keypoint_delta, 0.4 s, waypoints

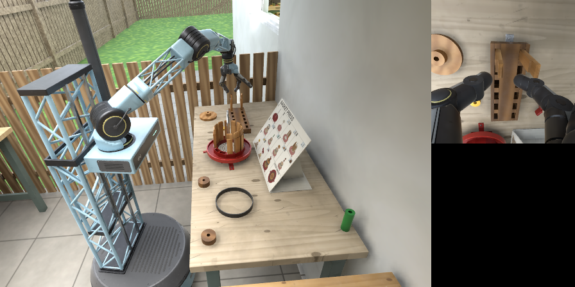R 68 644 1651, 8 100 0, 100 -8 5, 32, tips 0 -29 176, 30 123 159, 0 27 178, -30 124 157. Base. Camera 829, -3 54 84, 100 6 0

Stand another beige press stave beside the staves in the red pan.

R499531500517499501484502499t500508500i500503498m500490500r500499501 B500500500
